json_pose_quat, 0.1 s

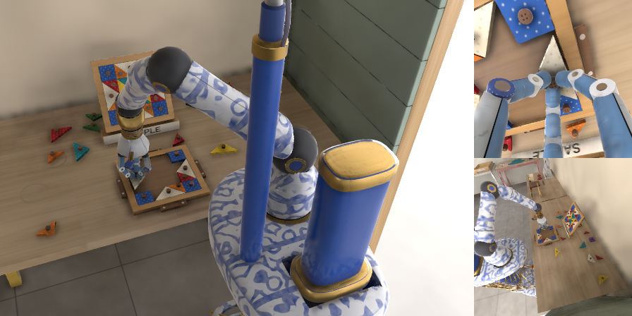R 410 308 55, 0 2 -100, 77 64 1, 8, tips 0 -11 146, 10 6 146, -11 6 146. Base. Camera -702 492 1107, 68 -31 -67, -38 -92 4
{"arm": {"position": [0.410, 0.308, 0.055], "rotation": [0.002, -0.424, -0.906, -0.009], "gripper": 0.008, "thumb": [0.000, -0.011, 0.146], "index": [0.010, 0.006, 0.146], "middle": [-0.011, 0.006, 0.146]}, "base": [0.000, 0.000, 0.000]}

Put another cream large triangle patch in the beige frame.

{"arm": {"position": [0.410, 0.308, 0.054], "rotation": [0.002, -0.426, -0.905, -0.011], "gripper": 0.000, "thumb": [0.000, -0.002, 0.141], "index": [-0.003, -0.002, 0.138], "middle": [0.002, -0.001, 0.139]}}
